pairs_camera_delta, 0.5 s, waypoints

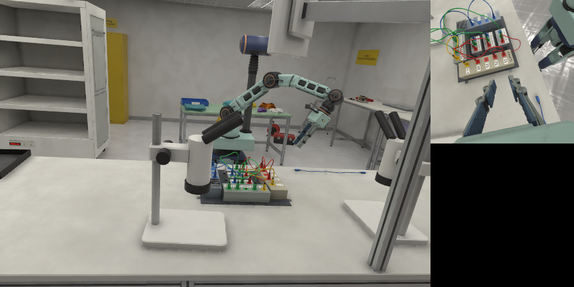R 428 -7 1403, -59 78 21, -9 -32 94, 36. Base. Camera 606, 8 -95 -31

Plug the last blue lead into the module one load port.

position x=+80 y=+66 z=+166 rotation rx=-1.0 ry=-3.1 rz=+10.3 | base forward=+0 left=+0 turn_left=+0.0
